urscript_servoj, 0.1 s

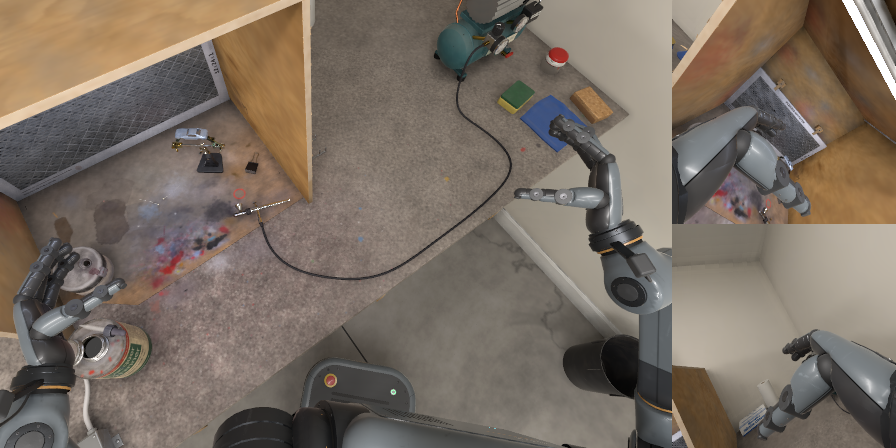R joints 4 40 6 130 -117 31 -125, 514 -105 402, 40 90 -19, 86 -30 41, 96, tips 17 -13 122, 29 106 123, 6 107 125, -18 107 121. L joints -49 4 67 129 -70 46 -144, 243 531 336, 94 -34 -7, -33 -94 12, 96, tips 17 13 122, 29 -106 124, 6 -107 125, -18 -107 121. Torso joints 721. Camera 159 181 860, 38 1 -92, 17 -98 5
servoj([0.0617, 0.7029, 0.1042, 2.2651, -2.0465, 0.5327, -2.1864]) # right
rq_move(0) # right
set_thumb([0.017, -0.013, 0.122]) # right
set_index([0.029, 0.106, 0.123]) # right
set_middle([0.006, 0.107, 0.125]) # right
set_ring([-0.018, 0.107, 0.121]) # right
servoj([-0.8615, 0.0626, 1.1724, 2.2439, -1.2288, 0.8035, -2.5057]) # left
rq_move(0) # left
set_thumb([0.017, 0.013, 0.122]) # left
set_index([0.029, -0.106, 0.124]) # left
set_middle([0.006, -0.107, 0.125]) # left
set_ring([-0.018, -0.107, 0.121]) # left
set_torso([0.721])

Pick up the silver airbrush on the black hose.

servoj([0.0623, 0.7027, 0.1053, 2.2654, -2.0463, 0.5336, -2.1857]) # right
servoj([-0.8621, 0.0636, 1.1731, 2.2446, -1.2287, 0.8031, -2.5045]) # left
set_middle([0.006, -0.099, 0.125]) # left
set_ring([-0.018, -0.103, 0.121]) # left
